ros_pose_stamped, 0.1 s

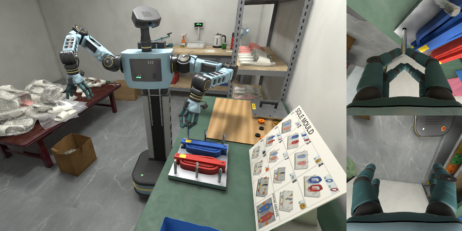R 302 -360 197, 0 0 -100, 0 100 0, 112, tips 19 -66 131, 19 66 131, -19 66 131, -19 -66 131. L 462 270 122, 21 -31 -93, 81 58 -2, 6, tips 19 9 131, 19 -12 131, -19 -5 130, -19 5 130. Base. Camera 1237 321 603, -87 -12 -48, -12 99 -3
right_pose: {position: {x: 0.3025, y: -0.3600, z: 0.1972}, orientation: {x: -0.001, y: -1.000, z: 0.000, w: 0.001}}
right_gripper: {position: 0.1117}
right_thumb: {thumb_x: 0.0186, thumb_y: -0.0658, thumb_z: 0.1312}
right_index: {index_x: 0.0186, index_y: 0.0657, index_z: 0.1312}
right_middle: {middle_x: -0.0186, middle_y: 0.0657, middle_z: 0.1312}
right_ring: {ring_x: -0.0186, ring_y: -0.0657, ring_z: 0.1312}
left_pose: {position: {x: 0.4621, y: 0.2696, z: 0.1218}, orientation: {x: 0.447, y: 0.874, z: -0.094, w: 0.166}}
left_gripper: {position: 0.0056}
left_thumb: {thumb_x: 0.0187, thumb_y: 0.0094, thumb_z: 0.1306}
left_index: {index_x: 0.0186, index_y: -0.0123, index_z: 0.1309}
left_middle: {middle_x: -0.0186, middle_y: -0.0051, middle_z: 0.1298}
left_ring: {ring_x: -0.0186, ring_y: 0.0054, ring_z: 0.1298}
base: {forward: 0.0000, left: 0.0000, turn_left: 0.000}

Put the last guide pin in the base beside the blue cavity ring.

right_pose: {position: {x: 0.3025, y: -0.3603, z: 0.1972}, orientation: {x: -0.001, y: -1.000, z: 0.000, w: 0.001}}
left_pose: {position: {x: 0.4630, y: 0.2697, z: 0.1162}, orientation: {x: 0.446, y: 0.875, z: -0.096, w: 0.161}}
left_gripper: {position: 0.0000}
left_thumb: {thumb_x: 0.0187, thumb_y: -0.0051, thumb_z: 0.1238}
left_index: {index_x: 0.0186, index_y: 0.0105, index_z: 0.1191}
left_middle: {middle_x: -0.0186, middle_y: 0.0136, middle_z: 0.1189}
left_ring: {ring_x: -0.0186, ring_y: -0.0133, ring_z: 0.1189}
base: {forward: 0.0002, left: -0.0002, turn_left: 0.000}
